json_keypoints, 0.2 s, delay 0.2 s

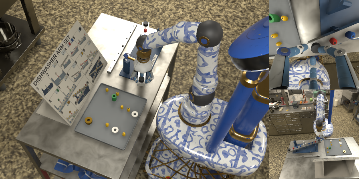R 359 -59 88, 0 1 -100, -60 -80 0, 34, tips 0 -28 145, 15 12 143, -26 11 146. Base. Camera 81 838 1360, 18 -53 -83, -93 -37 3
{"arm": {"points": [358.6, -59.2, 207.7, 374.7, -36.9, 87.8, 342.3, -80.1, 87.6], "thumb": [0.0, -27.7, 145.4], "index": [14.8, 11.6, 142.8], "middle": [-26.3, 11.0, 146.1]}, "base": [0.0, 0.0, 0.000]}

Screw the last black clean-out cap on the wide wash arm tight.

{"arm": {"points": [360.2, -61.8, 216.7, 374.3, -32.7, 96.8, 345.7, -89.7, 96.6], "thumb": [0.0, -27.9, 146.3], "index": [27.3, 15.0, 146.7], "middle": [-24.9, 14.5, 146.2]}, "base": [-0.1, 0.2, 0.001]}
